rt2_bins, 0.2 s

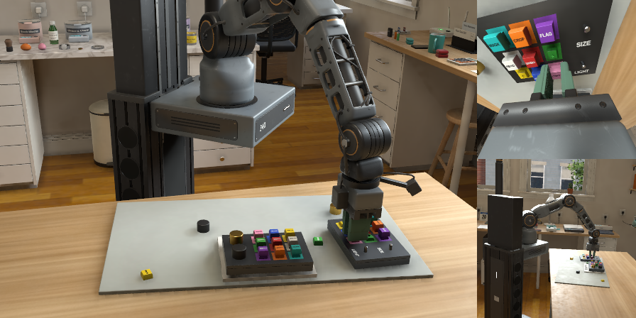R 481 -308 851, 0 0 -100, 58 -81 0, 17. Base. Camera 664 -1269 1392, -38 84 -38, 91 41 1

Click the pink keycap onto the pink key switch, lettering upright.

0 128 128 128 128 128 128 255 128 128 128
